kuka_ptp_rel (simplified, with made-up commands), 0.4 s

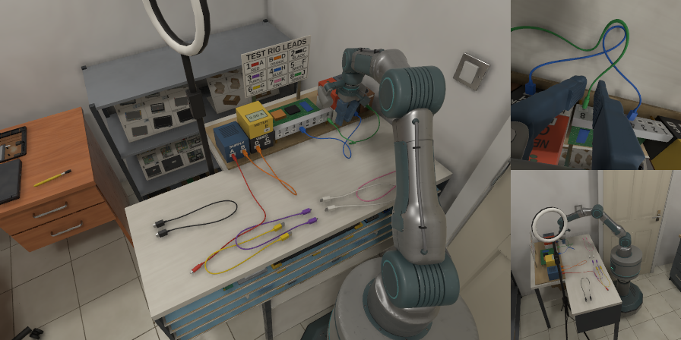R joints 24 37 77 4 64 -25, 628 -250 101, 6 4 -100, 2 100 4, 17. Torso joints 90. Base. Camera -101 427 873, 63 -27 -73, -45 -89 -6

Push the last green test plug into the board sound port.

PTP_REL {A1 -2.79, A2 5.24, A3 -5.41, A4 -4.54, A5 -1.55, A6 5.77}
